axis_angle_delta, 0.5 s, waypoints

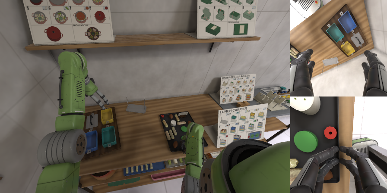R 358 -425 870, 0 0 -100, -98 18 0, 0, tips 18 -7 147, 18 9 147, -18 9 147, -18 -7 146. L 641 98 1265, 17 -3 -99, 65 75 9, 126, tips 18 74 147, 18 -74 147, -18 -74 147, -18 74 147. Base. Camera 115 -29 1686, 72 -25 -65, -32 -95 0

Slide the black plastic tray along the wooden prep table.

right position: 0.0 0.0 0.1; gripper: 2.4; thumb: 0.0 -1.4 0.0; index: 0.0 1.3 -0.1; middle: 0.0 1.3 -0.1; ring: 0.0 -1.4 0.0
left position: 0.0 0.0 0.0; rotation: -0.88 0.48 0.00 0.1
base: 0.0 0.0 0.0
